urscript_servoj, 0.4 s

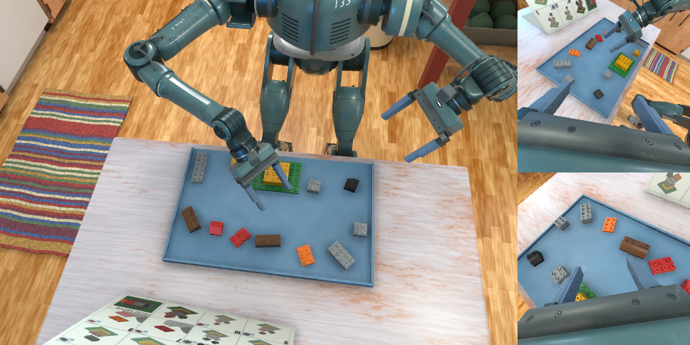R joints 82 41 -88 103 -108 44 16, 545 -47 846, 45 55 -70, 78 -63 0, 75. L joints 35 57 -4 120 -80 86 -18, 420 222 978, 33 -69 -64, -90 -44 1, 110. Torso joints 263. Base. Camera 974 49 1735, -48 -14 -87, -18 98 -6
servoj([1.4304, 0.7175, -1.5354, 1.8035, -1.8901, 0.7671, 0.2876]) # right
rq_move(81) # right
servoj([0.6146, 0.9874, -0.0681, 2.0958, -1.3930, 1.5076, -0.3201]) # left
rq_move(0) # left
set_torso([0.263])
set_base([0.000, 0.000, 0.0000])

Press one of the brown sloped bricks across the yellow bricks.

servoj([1.3859, 0.5328, -1.5056, 1.6536, -2.3330, 0.9750, 0.9059]) # right
